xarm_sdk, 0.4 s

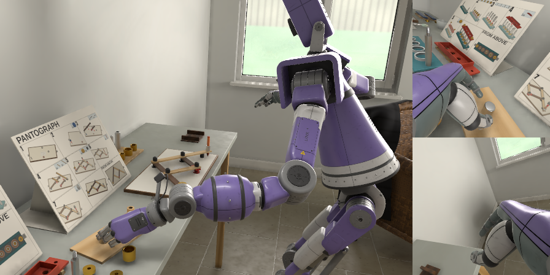R 395 -483 1001, 79 21 -58, 25 -97 0, 19, tips 15 23 124, 15 71 126, 7 44 74, -10 40 66. L 461 630 864, 73 -23 -64, -31 -95 0, 23, tips 15 -21 124, 15 -74 126, 6 -43 74, -10 -40 66. Base. Camera -103 1367 1422, 36 -88 -30, -92 -39 4
right.set_servo_cartesian([394.8, -482.9, 1000.7, -179.6, -54.8, 14.2])
right.set_gripper_position(170)
right.move_thumb(15.1, 23.2, 124.2)
right.move_index(15.0, 71.0, 125.6)
right.move_middle(6.6, 43.7, 74.1)
right.move_ring(-9.8, 39.8, 65.8)
left.set_servo_cartesian([461.0, 630.0, 863.7, -179.7, -50.0, -18.1])
left.set_gripper_position(202)
left.move_thumb(15.2, -20.7, 124.5)
left.move_index(14.8, -73.8, 125.7)
left.move_middle(6.5, -43.2, 74.0)
left.move_ring(-10.1, -40.2, 65.6)
base.move(0.0, 0.0, 0.0)

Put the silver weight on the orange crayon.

right.set_servo_cartesian([394.6, -482.9, 1000.8, -179.6, -54.8, 14.2])
right.set_gripper_position(165)
right.move_thumb(15.0, 23.3, 124.2)
right.move_index(14.6, 71.5, 124.9)
right.move_middle(6.5, 43.5, 73.5)
right.move_ring(-9.8, 39.8, 65.9)
left.set_servo_cartesian([480.8, 626.5, 847.6, -180.4, -50.2, -17.0])
left.set_gripper_position(198)
left.move_thumb(15.4, -20.6, 124.5)
left.move_index(14.7, -73.5, 125.6)
left.move_middle(6.4, -43.3, 74.2)
left.move_ring(-10.1, -40.2, 65.7)
base.move(0.1, -0.1, 0.0)
